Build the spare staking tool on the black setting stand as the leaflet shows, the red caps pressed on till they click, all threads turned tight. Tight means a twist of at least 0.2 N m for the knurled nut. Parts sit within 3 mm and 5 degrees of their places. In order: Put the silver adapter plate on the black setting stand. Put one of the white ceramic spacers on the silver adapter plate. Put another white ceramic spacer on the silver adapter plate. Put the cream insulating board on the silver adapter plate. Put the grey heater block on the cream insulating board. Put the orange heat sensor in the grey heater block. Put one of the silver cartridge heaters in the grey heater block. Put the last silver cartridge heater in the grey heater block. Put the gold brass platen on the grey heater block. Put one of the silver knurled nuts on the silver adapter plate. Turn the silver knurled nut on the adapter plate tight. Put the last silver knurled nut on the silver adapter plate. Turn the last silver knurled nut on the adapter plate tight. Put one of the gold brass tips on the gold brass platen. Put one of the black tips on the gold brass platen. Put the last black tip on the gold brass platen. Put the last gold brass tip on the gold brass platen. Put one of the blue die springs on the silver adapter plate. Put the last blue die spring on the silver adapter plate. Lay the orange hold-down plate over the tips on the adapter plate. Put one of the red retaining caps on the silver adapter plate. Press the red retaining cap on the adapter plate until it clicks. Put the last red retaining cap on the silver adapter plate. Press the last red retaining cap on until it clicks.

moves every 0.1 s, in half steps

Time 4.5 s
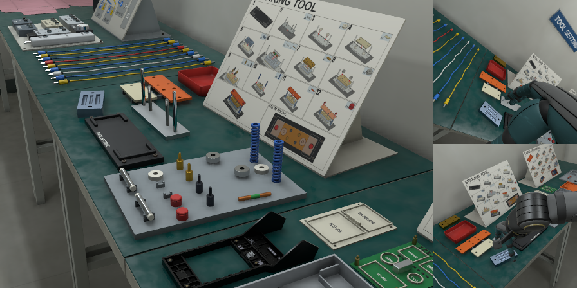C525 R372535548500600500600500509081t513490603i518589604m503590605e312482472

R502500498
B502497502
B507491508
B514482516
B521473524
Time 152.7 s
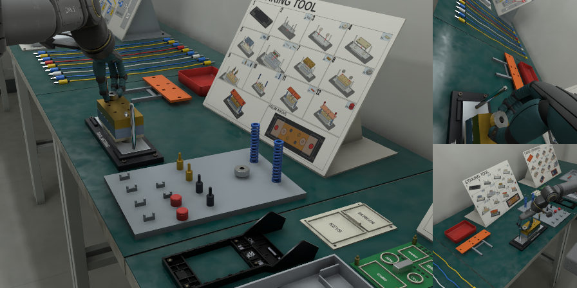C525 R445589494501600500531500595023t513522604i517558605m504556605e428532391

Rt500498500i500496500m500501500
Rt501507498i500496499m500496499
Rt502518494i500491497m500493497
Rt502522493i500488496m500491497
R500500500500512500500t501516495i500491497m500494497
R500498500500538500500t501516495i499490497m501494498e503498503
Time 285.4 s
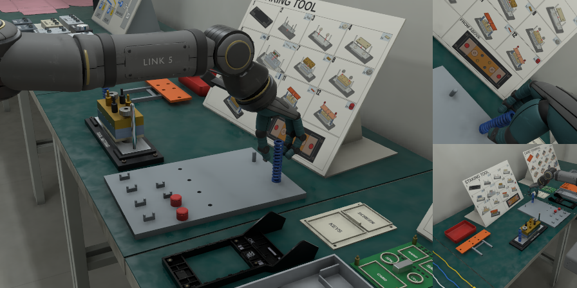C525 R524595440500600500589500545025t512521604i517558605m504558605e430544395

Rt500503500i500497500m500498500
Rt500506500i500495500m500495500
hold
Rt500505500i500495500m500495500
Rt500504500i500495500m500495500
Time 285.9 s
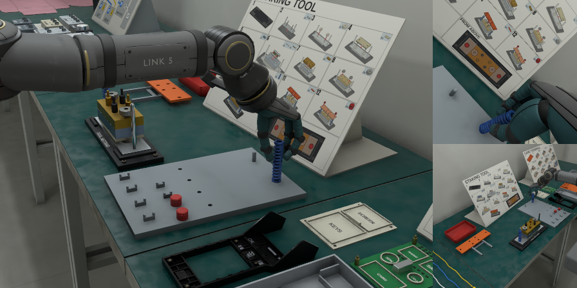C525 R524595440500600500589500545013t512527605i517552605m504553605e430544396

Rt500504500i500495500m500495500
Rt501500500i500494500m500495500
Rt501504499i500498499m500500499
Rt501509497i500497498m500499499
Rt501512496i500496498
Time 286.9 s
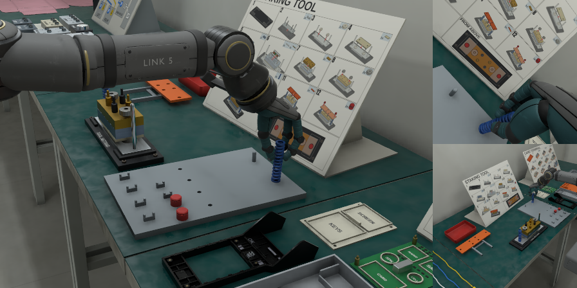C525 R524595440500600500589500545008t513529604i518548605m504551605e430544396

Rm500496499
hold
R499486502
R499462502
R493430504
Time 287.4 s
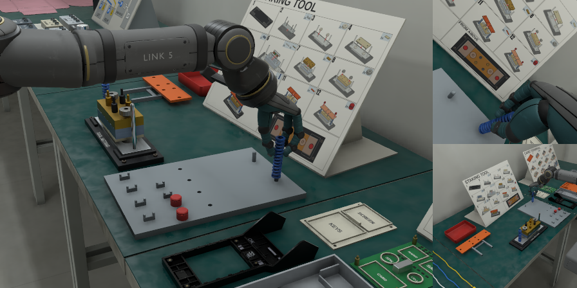C525 R524592440500600500589500545008t513529604i518548605m503551606e430543395

R479400508e488458478
R453394518e479454465
R421406529e466458451
R395432540500500500500t499506498e458464444
R378456548t500507498i499497499m500495498e450472442
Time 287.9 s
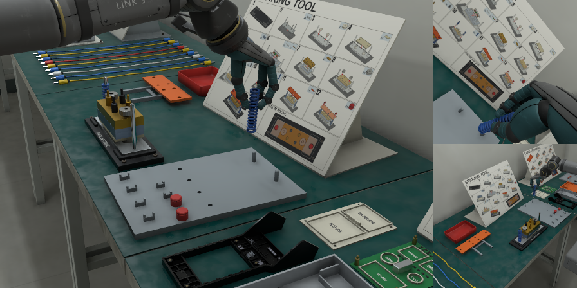C525 R511573445501600500589499545008t513529604i518548605m503551606e425534388

R371474550t500508498e452480449
R367480551
R366482553t500509497i500496499m501494497
R366482553501500502500
R366482553e467478476
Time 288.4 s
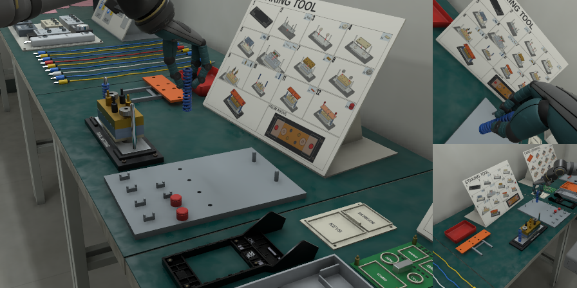C525 R483569456501600500589499545007t513530604i518547605m503551605e416528378

R367484551e475482485
R380490547e482486489
R402500538e491490495
R434506527
R465506515
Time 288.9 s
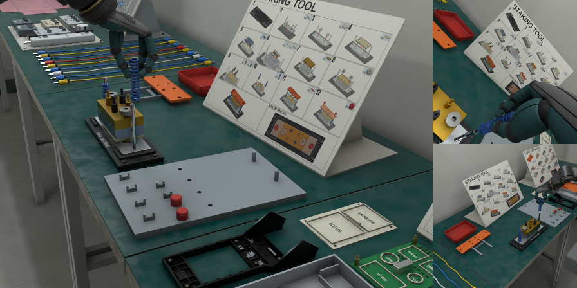C525 R462568464501600500589499545007t513530604i518547605m503551605e412525376

hold
hold
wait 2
R499504502
R497510503
R497512503
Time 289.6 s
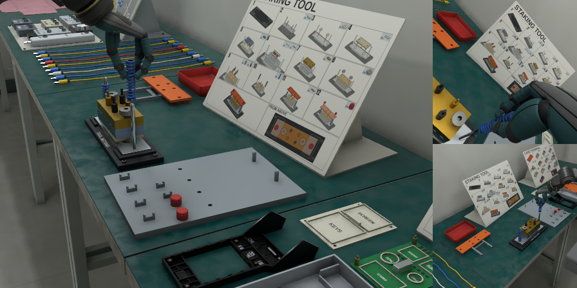C525 R460569464500600500589500545007t513530604i518547605m503551605e412525376

R499512502500498500500
R500510500
R500510500
R500512500
R502500501
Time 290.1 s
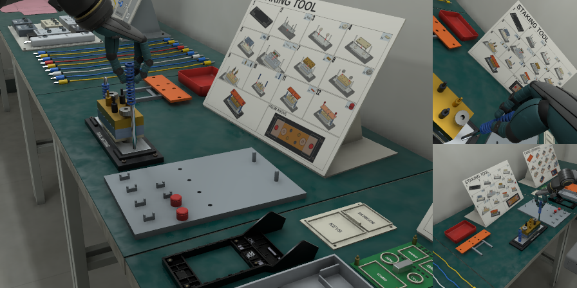C525 R460570465500600500589499546006t513530604i518546605m503551605e412526376

hold
Rt498508498
hold
R500498500
hold
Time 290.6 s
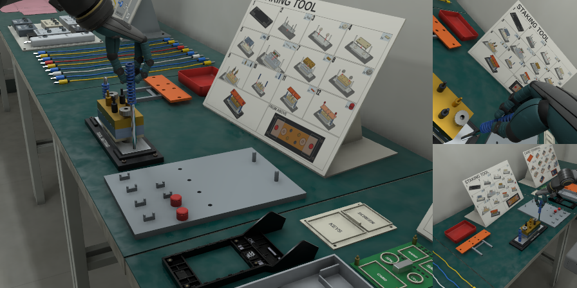C525 R460570465500600500589500546006t512530604i518546604m503551605e412526376

hold
R501500498
R499502496498502501500
R499502498
R499502502
R501500504
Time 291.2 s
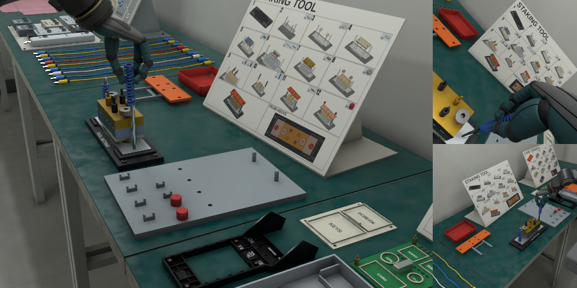C525 R460570464500600499589501545006t512530605i518546604m503551605e412525376

R505500506
R506500502
R505502497
hold
R499502498
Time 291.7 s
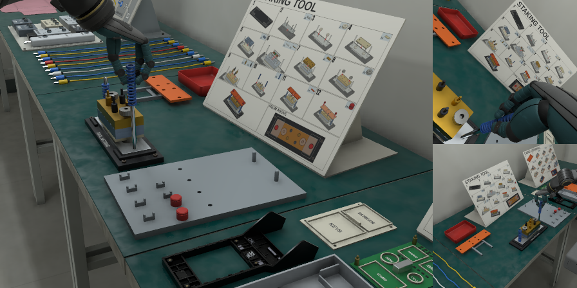C525 R461571464500600499589501545006t512530605i518546604m503551605e413525376

R498502501t500509497i499499500
R499504502
R499506502
R500506500
R500504500
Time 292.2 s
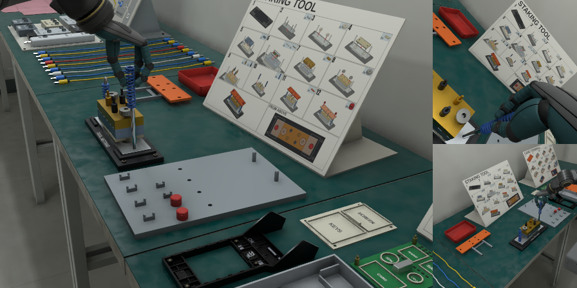C525 R460572464500600499589501545006t512530604i517546605m503551605e413525376

hold
hold
hold
R502522501
R502546501
R500570500e506528502
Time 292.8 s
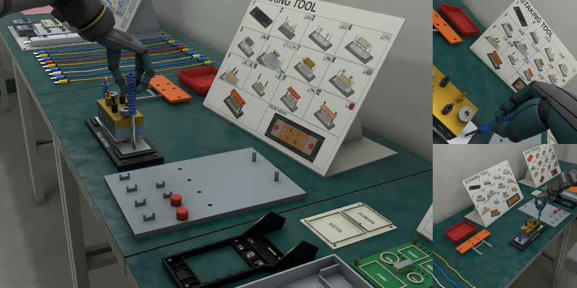C525 R460577464500600499589501545006t512530604i517546605m503551605e413526376

R500580500e505536497
R500576500
R500566500
R500550500
R500536500t499506498m500495498
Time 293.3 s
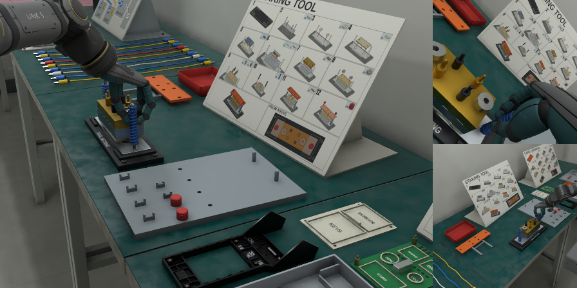C525 R460591465500600499589501545006t513530604i517547605m503551605e414532376

Rt500502500i500499500m500498500
Rt500499500i500501500m500501500
Rt500499500i500502500m500501500
Rt500498500i500502500m500502500
Rt500498500i500503500m500502500
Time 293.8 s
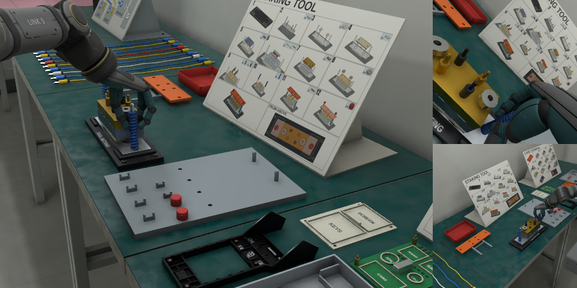C525 R460592465500600499589501545011t513528605i517549605m503554606e414533377

Rt500494500i500508500m500506500
R502500501t500494500i500510500
Ri500507500m500503500
Ri500503500m500499500
R500500500
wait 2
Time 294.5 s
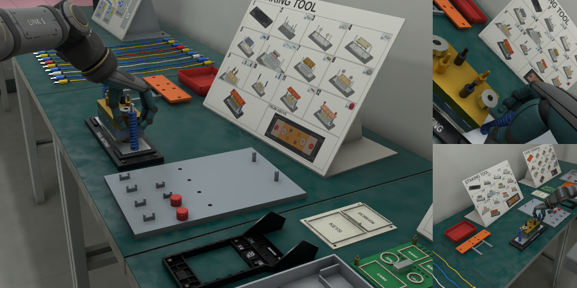C525 R460592464500600499589501545023t513522605i517558605m503557606e414533377

R500478500
R501452502
R502422513
R503408532t500498500i500502500m500502500e521468521
R506424566t500492500i500507500m500508500
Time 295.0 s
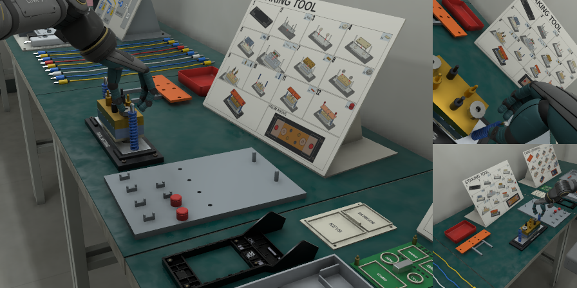C525 R460582466500600499589500545023t513521605i517558605m503557606e415529378

R508452596t500487500i500512500m500513500
R509486619t500483500i500516500m500517500
R509510627t500484500i500515500m500515500e582500611
R508524631502500499500e573508621
R508530631e561516620
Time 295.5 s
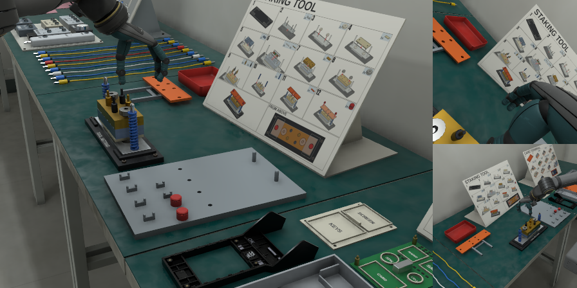C525 R462578490499600499589501545063t512502605i517577605m503577606e431526398

R508530631e549514625
R510530632e538520628
R510530632e527522631
R510532632e515522629
R508532629e504524632
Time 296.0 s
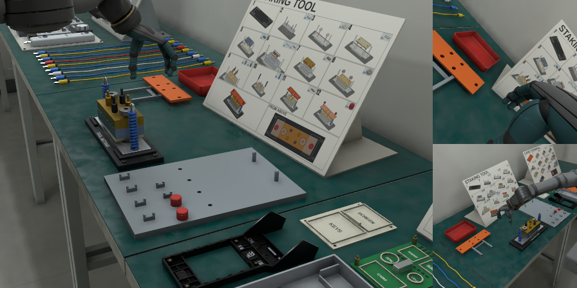C525 R463584518499600500589501545066t512500605i517578605m503578606e439530425

R510532630e492528629
R510534630
R509538627
R510544626
R509546619
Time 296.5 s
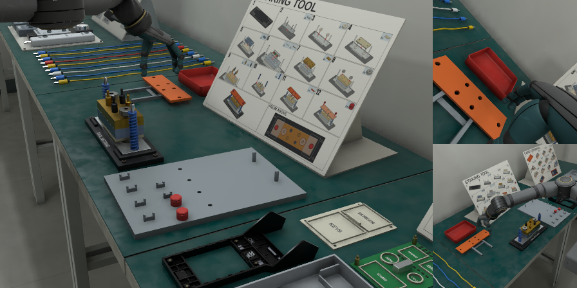C525 R465591545499600499589501545066t512500605i517578605m503578606e434535454

R508550594
R506548564
R505536533
hold
hold
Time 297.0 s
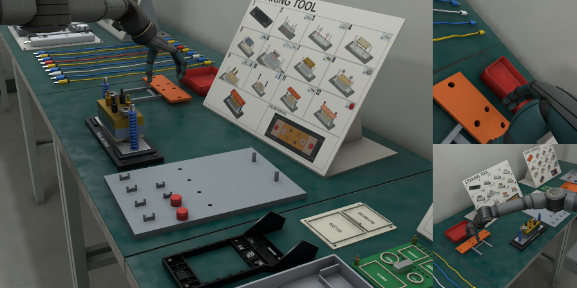C525 R466600559499600500589501545066t512500605i517578605m503578606e424541470

hold
hold
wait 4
R501498496
hold
hold
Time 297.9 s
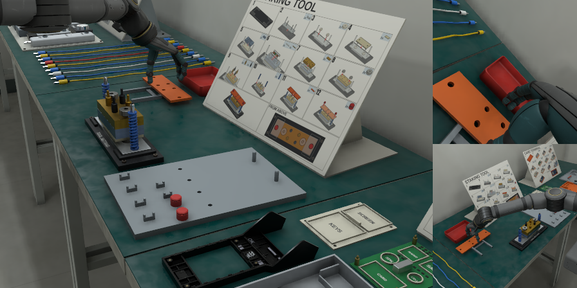C525 R466600559500600500589500545066t512500605i517578605m503578606e425541469

hold
hold
R500512500e497514503
R500524500500498500500
R500532500
R500530500
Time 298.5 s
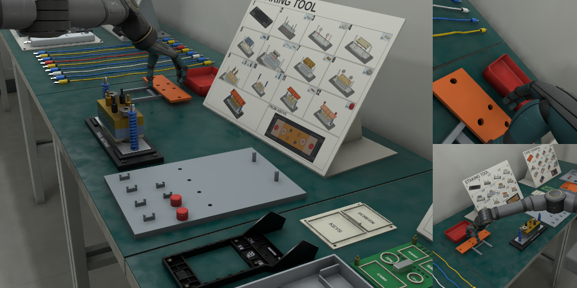C525 R466603559500600500589500545066t512500605i517578605m503578606e424543470

R501520498
hold
hold
Rt500501500i500497500m500498500
Rt500504500i500495500m500496500
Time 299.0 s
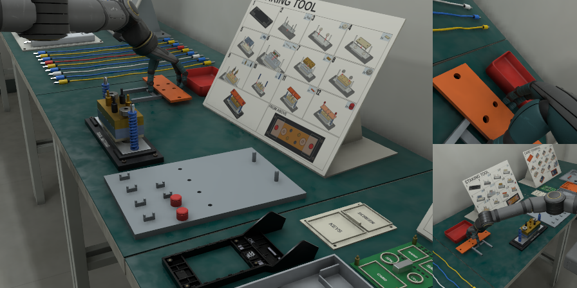C525 R466606559500600500589500546065t512500605i517577605m503577606e424544470

Rm500496500
Ri500495500m500495500
Rt500503500i500495500m500495500
Rt500503500i500495500m500495500
Rt500503500i500495500m500495500
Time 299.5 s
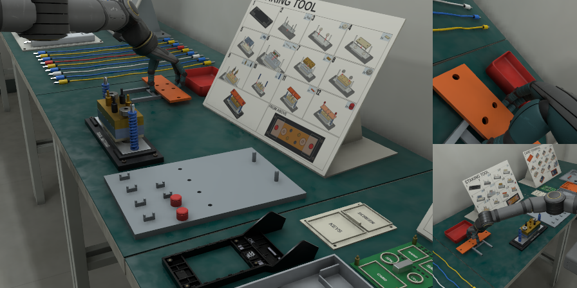C525 R466606559500600500589500546054t513504605i517570605m503570606e424544470

Rt500499500i501500500m500498500
Rt500508500i500495500m500497499
Rt501519499i500489499m500495499
Rt501527497i499484498m500492498
hold
Rt502526496i500483497m501490498
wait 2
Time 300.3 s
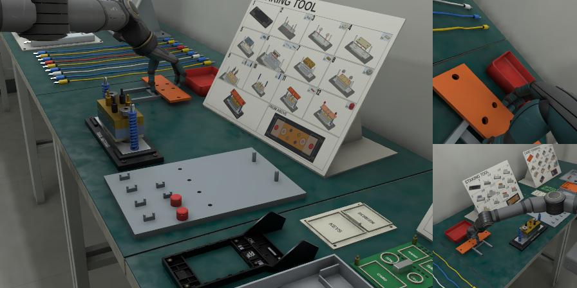C525 R466606559500600500589500546050t513506605i518569605m504569605e424544470

R498476491
R496452478
R491432445e553464426
R484428412
R477434383
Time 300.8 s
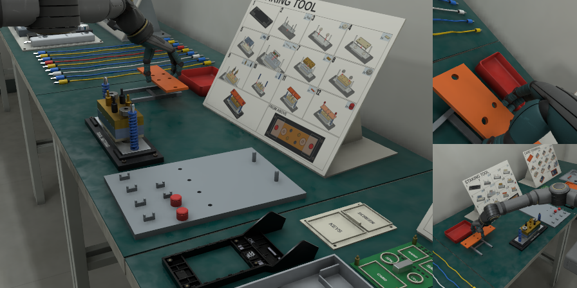C525 R465597552500600500589500546050t513506605i518568605m504569605e431539460

R473442369
R471450363e539466359
R470452360
R470452360
R471454363
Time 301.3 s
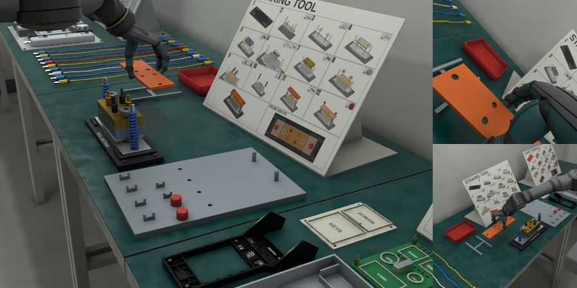C525 R459585521501600501589499546050t513506605i518568605m504569605e439531431

R471456363e485472365
R472458361e472480365
R472462361
R472468365
R476486387
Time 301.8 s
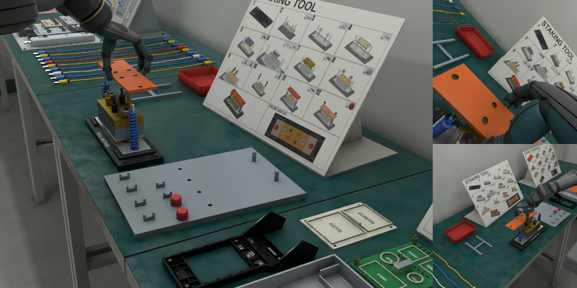C525 R453578493501600501589499546050t513506605i518568605m504569605e433526402

R481504413
R488510449
R495508476
hold
hold
Rt503526496i499484497
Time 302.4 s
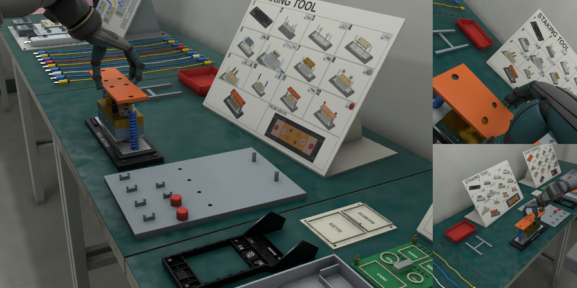C525 R451579484500600500589500546050t513506605i518568605m504569605e427525391

hold
hold
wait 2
R502500501
hold
hold
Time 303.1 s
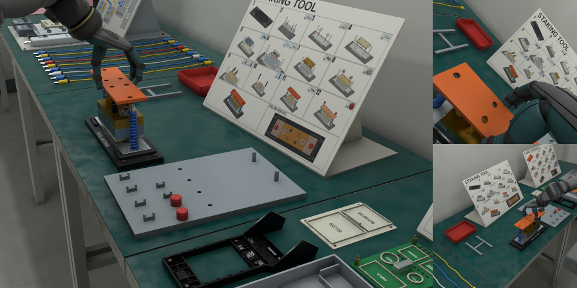C525 R451579484500600500589500546050t514506605i518569605m504569605e427525391

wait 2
R502504501498500499500
R502508499496498499500
R502510499
R502510499e502510501
R502512499
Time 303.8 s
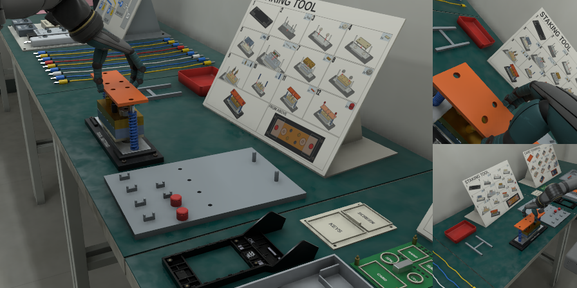C525 R451581484501600498589500546050t514506605i518569605m504569605e427526392

R500512500t500525496
R500512500
R500510500
R500510500
R500512500
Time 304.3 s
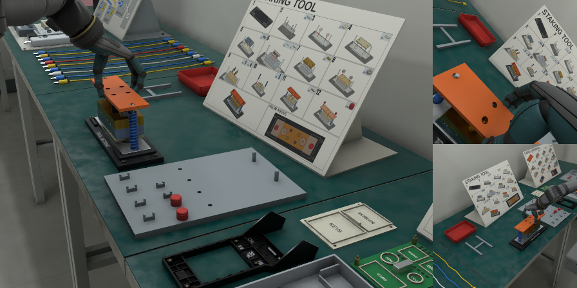C525 R451583484501600498589500546050t513506605i518568605m504569605e428527392

R500512500
R502512501
R502508501
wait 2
R502500501
hold
R500500500
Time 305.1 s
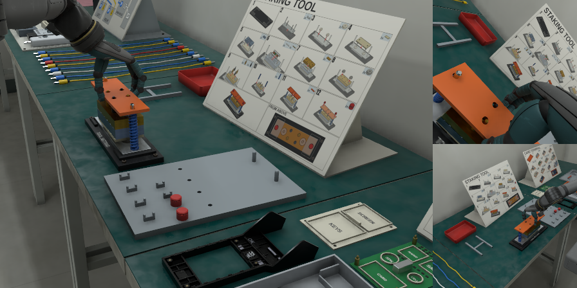C525 R451585484501600498589500546050t513505604i518568605m504569605e428528392

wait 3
Rt501519498i499489499m500494499
Rt500505500i500497500m500498500
Rt500499500i500501500m500501500
Rt500499500i500501500m500501500
Rt500498500i500502500m500502500
Rt500498500i500502500m500502500
Rt500495500i500507500m500507500
Rt500497500m500506500
Rt499500500
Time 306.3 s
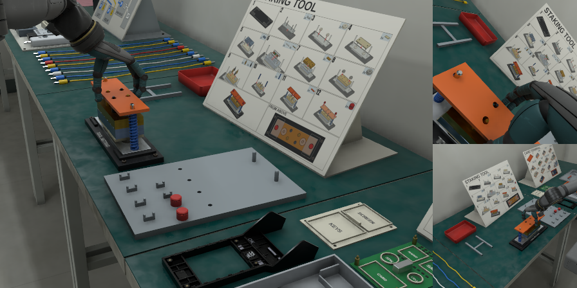C525 R451585484501600498589500546064t513499604i518576605m504576605e428528392

Rt500502500i500501500
R502494499
R503478497
R505458489t500504500i500496500m500497500
R516440467t500509500i500490500m500491500
R530438440t500513500i500487500m500488500e452488442
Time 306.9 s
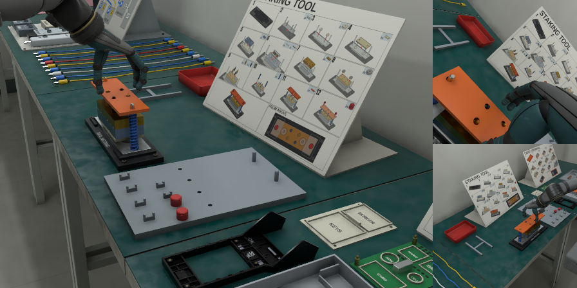C525 R452581483501600498589500546060t513503604i518575605m504576605e426525390

R544456413t500512500i500487500m500488500
R551480396t500511500i500495500m500489500
R555506389t500503500i500495500m500495500
R555522389t500503500i500497500m500496500e421526436
R555534389502502501500t500503500e426532447
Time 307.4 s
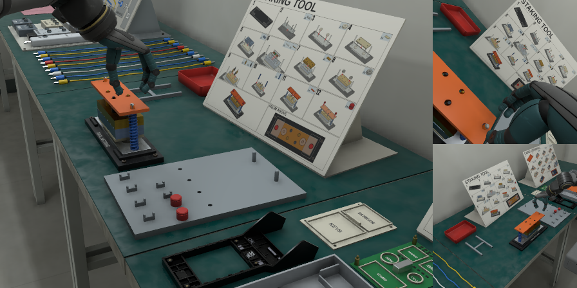C525 R462576461500600499589500546031t513517604i518560605m504560605e411527375

R552540390t500505499i500497499m500497499e431532457
R552542390t500501500i500499500m500499500e437530465
R552544392t500505499i500497499m500498499e445524474
R554544391t501512498i500492499m500496499e456524481
R552548392t500499500i500501500m500501500e463526485
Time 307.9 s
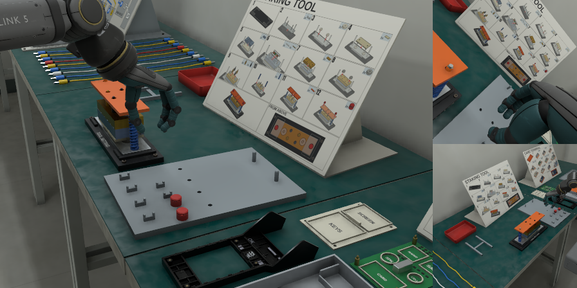C525 R474584438500600500589500546020t513523604i518556604m504557605e398533367

R551554396i500503501e472530490
R546560407t499493501
R535560431500502500500
R521554456
R510538480
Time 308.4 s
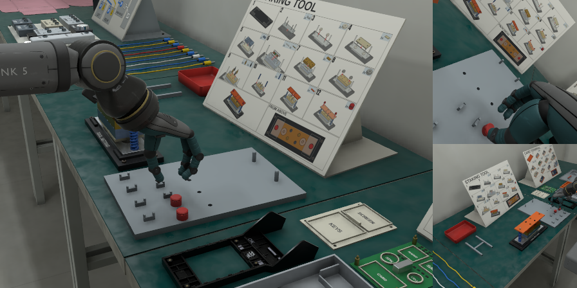C525 R482596421500600500589500545026t513520604i518559605m504559605e394539366

hold
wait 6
R501498502
hold
hold
hold
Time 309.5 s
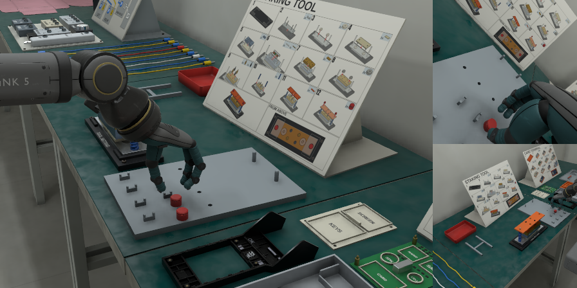C525 R483599420500600500589500545026t513520604i518559605m504559605e394539366

R502514501
R502526501
R502534501e501522502
R502532501
R502522501
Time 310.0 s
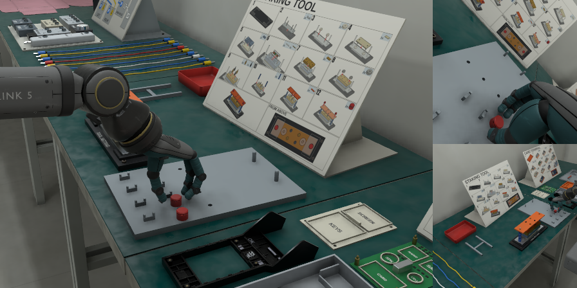C525 R483604420500600500589500545026t513520604i518559605m504559605e395542366

hold
hold
Rt500502500i500497500m500498500
Rt500505500i500495500m500496500
Ri500495500m500496500
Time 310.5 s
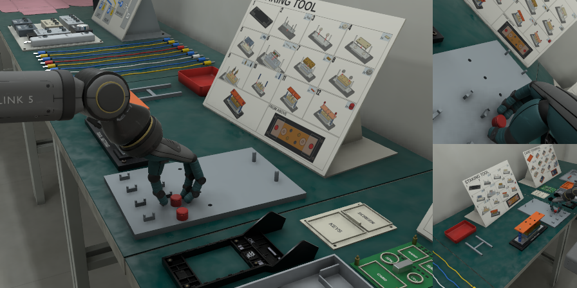C525 R483605420500600500589500545021t513522604i518555605m504556605e395543366

Rt500504500i500495500m500496500
Rt500503500i500495500m500496500
Rt500503500i500495500m500496500
Rt500503500i500494500m500495500
Rt500499500i500494500m500498500
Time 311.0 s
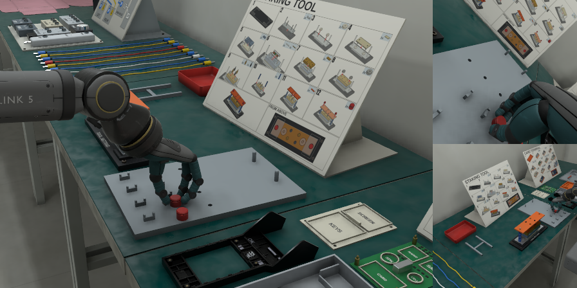C525 R483605420500600500589500545012t513525605i518549606m504551605e395543366

Rt500503499i500498499m500500499
Rt500508498i500497498m500499499
Rt501510497
Rt501506498i500499499
Ri499497499m500497499
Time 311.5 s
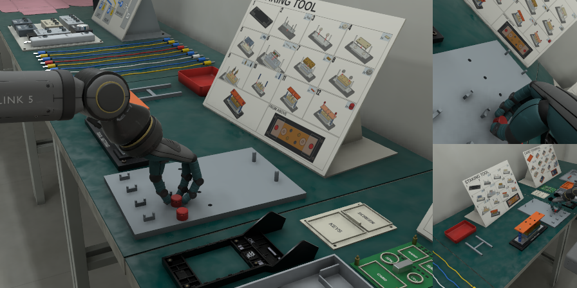C525 R483605420500600500589500545010t513528604i518548605m504552605e395543366

Rt500504499
hold
hold
R499476504
R495450509
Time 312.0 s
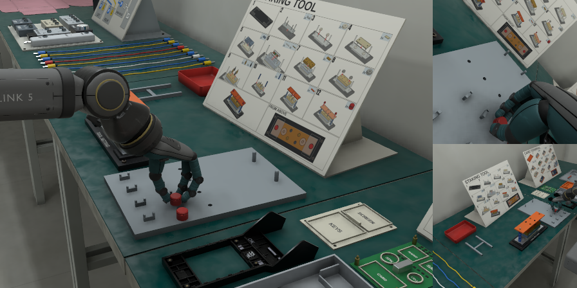C525 R483603420500600500589500545010t513527604i517548605m504552605e395542366

R485420531
R474406555e502460499
R462408581
R453420599t500506499
R447438612t500507498i500496499m500497499e532470511
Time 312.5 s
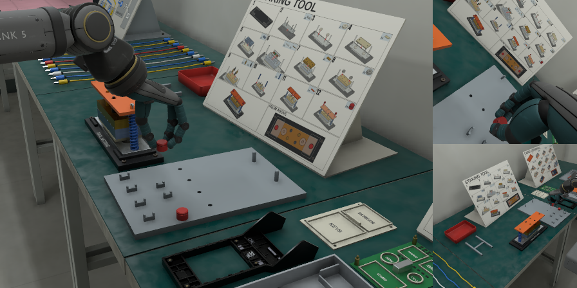C525 R476585434500600500589500545010t513527604i517548605m504552605e396534366

R443450619t500508498
R440462622
R439468624i500495498m500496498
R439474626t500508498e578480547
R439474626e583480557
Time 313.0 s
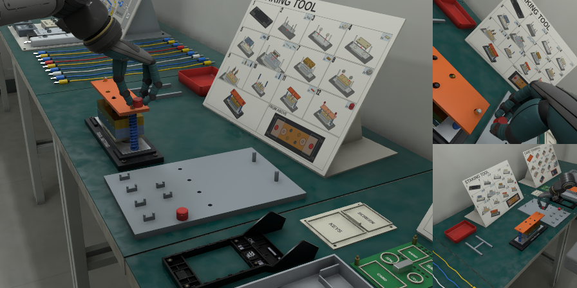C525 R463577460500600499589500545009t513527604i518547605m503551605e408528373

R439476626502498501500e587480573
R437478625e588478586
R439480626e588480600
R438484628e584480614
R438492628e576480626
